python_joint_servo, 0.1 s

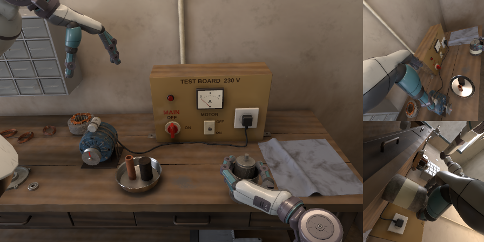R joints 73 40 -40 107 128 -40 -152, 753 9 915, 71 70 0, -70 71 8, 59, tips 20 18 153, 30 97 155, 5 97 155. L joints 137 82 -57 123 91 -98 40, 549 406 1178, 0 0 -100, -100 0 0, 119, tips 21 14 152, 30 -130 154, 6 -130 154. Torso joints 290. Camera 247 -300 1433, 56 63 -53, 73 -68 -4
right.servo_j([1.275, 0.702, -0.696, 1.867, 2.231, -0.701, -2.645])
right.gripper.move(0.059)
right.move_thumb(0.020, 0.018, 0.153)
right.move_index(0.030, 0.097, 0.155)
right.move_middle(0.005, 0.097, 0.155)
left.servo_j([2.390, 1.435, -0.992, 2.150, 1.594, -1.713, 0.699])
left.gripper.move(0.119)
left.move_thumb(0.021, 0.014, 0.152)
left.move_index(0.030, -0.130, 0.154)
left.move_middle(0.006, -0.130, 0.154)
torso.move(0.290)

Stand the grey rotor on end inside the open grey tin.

right.servo_j([1.274, 0.702, -0.695, 1.868, 2.231, -0.701, -2.645])
right.gripper.move(0.072)
right.move_thumb(0.021, 0.011, 0.153)
right.move_index(0.030, 0.103, 0.155)
right.move_middle(0.005, 0.104, 0.155)
